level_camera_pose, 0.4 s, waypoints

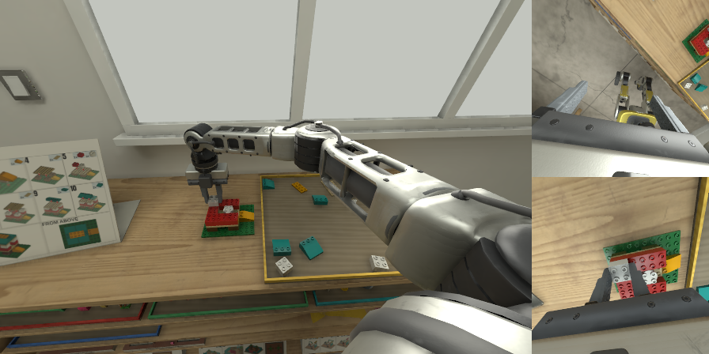R -169 386 429, 0 100 0, 100 1 7, 31. L -347 61 41, 0 100 0, 84 0 54, 110. Base. Head -33 35. Camera 459, 0 57 82, 100 0 0
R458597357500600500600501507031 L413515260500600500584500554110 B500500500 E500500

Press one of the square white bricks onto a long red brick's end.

R458597357500600499600500507043
